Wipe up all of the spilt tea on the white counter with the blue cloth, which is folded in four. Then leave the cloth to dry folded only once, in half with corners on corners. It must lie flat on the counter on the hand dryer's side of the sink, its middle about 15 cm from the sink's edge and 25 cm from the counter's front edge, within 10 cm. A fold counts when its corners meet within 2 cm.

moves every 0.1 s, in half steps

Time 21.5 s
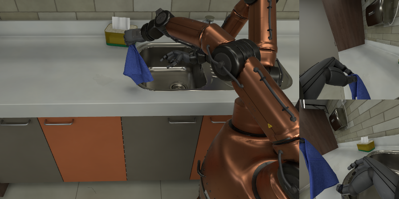C541 R519659489417537458455500589032t513508604i512570605m505537563r492534556e600575475 L483624477482578559598513512000t513468606i514456606m505462553r491464547e557588386

hold
hold
hold
hold
hold
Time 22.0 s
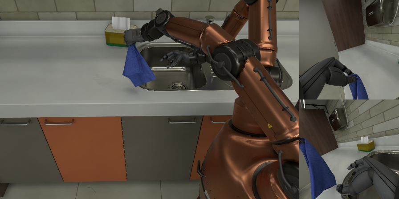C541 R519659489417537458455500589032t513508604i512570605m505537563r492534556e600575475 L483624477482578559598513512000t513468606i514456606m505462553r491464547e557588386

hold
hold
hold
hold
hold
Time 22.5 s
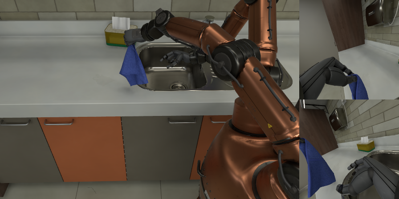C541 R519659489417537458455500589032t513508604i512570605m505537563r492534556e600575475 L483624477482578559598513512000t513468606i514456606m505462553r491464547e557588386

hold
hold
hold
hold
hold
